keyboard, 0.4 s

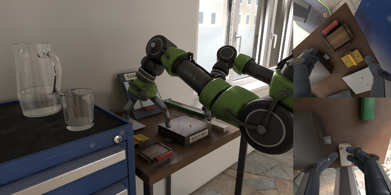R 256 308 790, 1 100 0, 78 0 62, 20, tips 0 -19 146, 12 18 147, -12 19 147. L -6 268 627, 9 100 -1, -100 9 3, 118, tips 0 68 146, 12 -67 147, -12 -67 147. Base. Camera 360, -1 28 96, 100 2 0

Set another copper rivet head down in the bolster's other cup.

R> x20 thumb 0 17 -7 index 0 -14 -6 middle 0 -13 -5
